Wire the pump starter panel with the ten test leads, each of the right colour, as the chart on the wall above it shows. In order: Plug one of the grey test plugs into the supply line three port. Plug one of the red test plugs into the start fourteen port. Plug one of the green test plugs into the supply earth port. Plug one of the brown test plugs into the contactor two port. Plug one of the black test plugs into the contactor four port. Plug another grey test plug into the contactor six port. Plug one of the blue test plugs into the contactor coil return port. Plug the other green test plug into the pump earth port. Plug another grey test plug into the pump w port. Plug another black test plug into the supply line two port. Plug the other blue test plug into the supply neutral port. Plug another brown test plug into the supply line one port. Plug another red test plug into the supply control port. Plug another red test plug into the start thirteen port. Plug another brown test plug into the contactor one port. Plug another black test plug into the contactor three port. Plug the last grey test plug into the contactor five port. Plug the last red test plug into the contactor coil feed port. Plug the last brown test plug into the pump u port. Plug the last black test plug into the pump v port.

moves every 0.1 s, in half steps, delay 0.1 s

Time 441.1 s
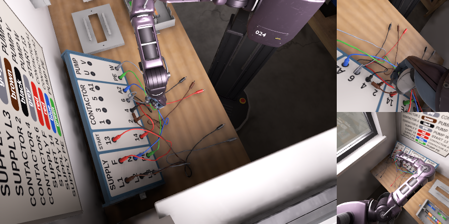C570 R493696329442579479576561523000t515545582i516543593m505537557r491535551l482534546e493622390

R483522493t499491509i500500498m500500501r500500501l501500501e497526498
R475530491t499485509i499506499m500500502r500499502l500500501e498526492
R473528490t499479510i499511499m500501503r500498503l500500501
R473526490t499479509i499511498m500501503r500499503l500500501
R477526492t500487504m500500502l500500501
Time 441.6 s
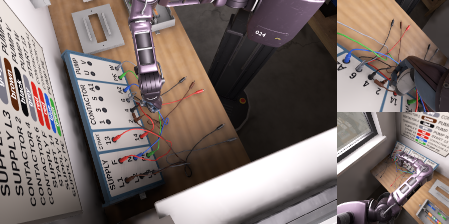C570 R488701327442579480576561523000t515536587i515549593m505537559r491534553l482534547e493627389

R487516494t500495500m500500502l500500501
R496506499m500499502r500500501l500500501
Rl500500501
Rl500500501
hold
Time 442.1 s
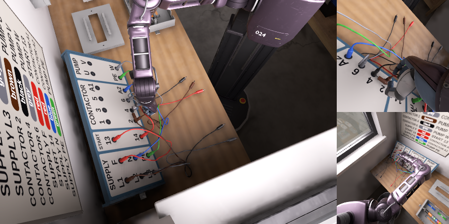C570 R485705326442579479576561523010t514524591i515556591m505536562r491533555l482534548e493629387

R498514496504500501500
R488540490512502501500l501499501
R479558484516502501500
R475558483
R476548486504502501500
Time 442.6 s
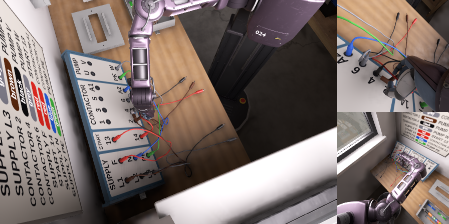C570 R481714324442580486576559527010t514523591i515556591m505536563r491533555l482533550e496634378

R477536492
R481526497t500505500i500496501
R481526497
Ri500497501
Ri500496501
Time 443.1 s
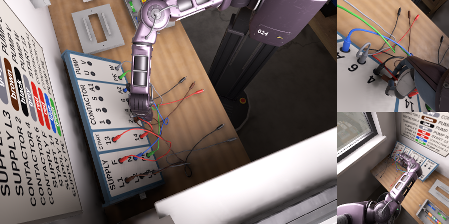C570 R481717323443581487577559527004t514527591i515552591m506536559r491533555l482533550e497637375

Rt500501500i500496501
Rt500496500i500496501
Rt500496500i500495500
Ri500495500
Ri501495500
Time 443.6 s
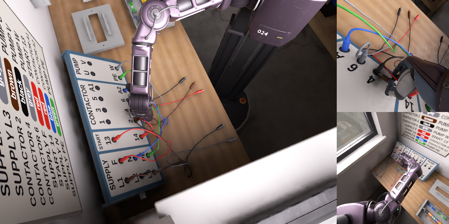C570 R481717323443581486577558527004t514525591i515547592m506536558r491533555l482533550e497637375

Ri501495499
Ri501495499
Ri500495498
Rt500503499i500498499
Rt502512495i502492494m500501502r500501498l500500499
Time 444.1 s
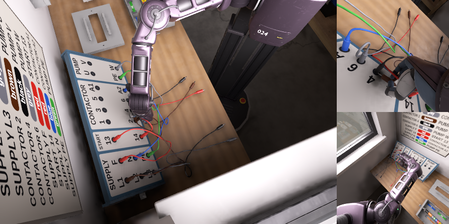C570 R481717323443581486577558527000t514525590i516540591m506536558r491533555l482533550e497637375

Rt503521489i504485487m500501500r500500497l500500498
Rt503522487i504483485m500501499r500500498
R478518497t502514492i503490491m500500501
R478516497t500502499i499504499m500499504r500500502l500500501
R478514497t500493502i498515501m499500504
